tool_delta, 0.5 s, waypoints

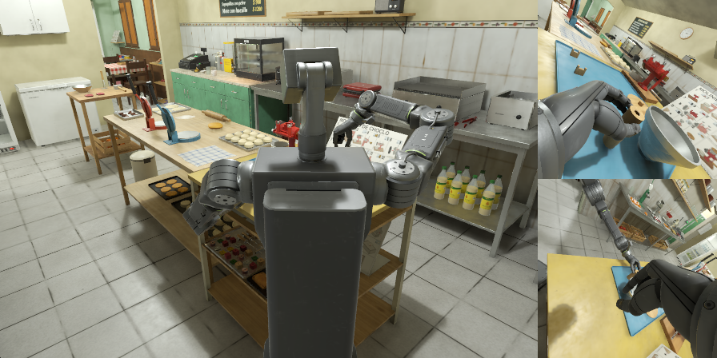R 264 475 1282, 0 100 0, -99 0 13, 5, tips 13 27 104, 13 52 106, 5 37 62, -8 34 55, -18 33 50. L -32 685 1433, 88 17 44, 45 0 -89, 23, tips 13 -20 104, 19 -55 105, 5 -56 105, -8 -33 50, -18 -33 45. Base. Camera 765, -1 42 91, 100 3 0

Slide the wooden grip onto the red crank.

R500500500500500500499t500500500i500500500m500500500l500500500 L545500492500500499485t501477493i499510497m499509497r500500500l500499499 B500500500
